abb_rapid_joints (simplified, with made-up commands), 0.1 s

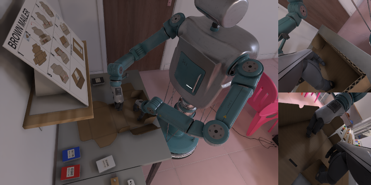R joints 52 20 -44 83 57 -75 -49, 547 -92 37, 18 -14 -97, 12 99 -12, 17, tips 19 26 104, 17 73 107, 6 43 74. L joints 67 28 -85 97 70 -44 -36, 454 1 17, 26 -3 -97, 12 99 0, 37, tips 13 -11 124, 14 -81 125, 6 -43 73. Torso joints 279. Base. Camera 776 473 822, -38 -56 -73, -87 48 9
T_ROB_R: MoveAbsJ [51.7,20.1,-44.1,82.6,56.8,-74.7,-49.4], v10, fine, tool0;
T_ROB_R: g_MoveTo 16.8;
T_ROB_R: Set_thumb [18.6,26.3,104.4];
T_ROB_R: Set_index [16.8,72.8,107.4];
T_ROB_R: Set_middle [6.3,43.4,74.4];
T_ROB_L: MoveAbsJ [67.4,28.3,-85.5,97.2,69.5,-44.2,-36.3], v10, fine, tool0;
T_ROB_L: g_MoveTo 36.7;
T_ROB_L: Set_thumb [12.8,-10.6,124.3];
T_ROB_L: Set_index [14.4,-81.3,124.8];
T_ROB_L: Set_middle [6.4,-43.4,72.6];
Set_torso [278.9];
Set_base [0.0,0.0,0.0];

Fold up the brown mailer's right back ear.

T_ROB_R: MoveAbsJ [51.4,17.7,-45.2,79.3,55.4,-72.3,-50.1], v150, fine, tool0;
T_ROB_R: g_MoveTo 19.6;
T_ROB_R: Set_thumb [19.1,24.0,105.6];
T_ROB_R: Set_index [16.3,72.0,107.7];
T_ROB_R: Set_middle [6.3,43.8,74.4];
T_ROB_L: MoveAbsJ [66.5,28.1,-85.9,95.3,70.8,-43.2,-38.6], v100, fine, tool0;
T_ROB_L: g_MoveTo 42.0;
T_ROB_L: Set_thumb [15.3,-8.5,124.1];
T_ROB_L: Set_index [15.0,-86.0,125.0];
T_ROB_L: Set_middle [6.4,-43.5,72.1];
